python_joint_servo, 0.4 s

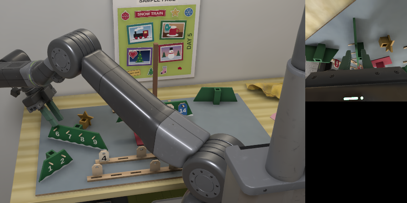R joints -45 74 34 -9 102 -16, 565 369 93, -25 -47 -85, 88 -47 0, 26. Torso joints 504. Base. Camera -545 274 838, 83 -17 -53, -19 -98 1
arm.servo_j([-0.788, 1.285, 0.600, -0.156, 1.788, -0.281])
arm.gripper.move(0.026)
torso.move(0.504)
base.move(0.000, 0.000, 0.000)

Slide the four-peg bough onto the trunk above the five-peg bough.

arm.servo_j([-0.782, 1.284, 0.660, -0.155, 1.731, -0.274])
